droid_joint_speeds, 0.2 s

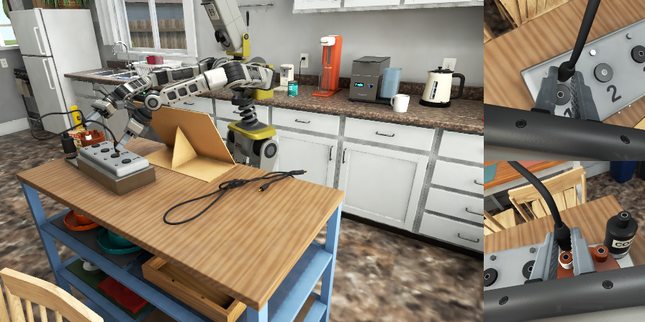R joints 85 24 -90 61 -138 32 51, 751 -121 1089, 87 21 -44, 23 -97 0, 17. L joints 106 31 -124 62 -65 33 0, 698 205 1068, 61 -28 -74, -40 -91 1, 17. Torso joints 476. Base. Camera 921 1332 1471, -50 -76 -41, -83 56 -3

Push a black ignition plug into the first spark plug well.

[0.00, 0.00, 0.00, 0.01, 0.00, 0.00, 0.00, 1.00, -0.04, 0.09, 0.06, 0.08, 0.00, -0.11, -0.15, 1.00, 0.000, 0.000, 0.000, 0.00]
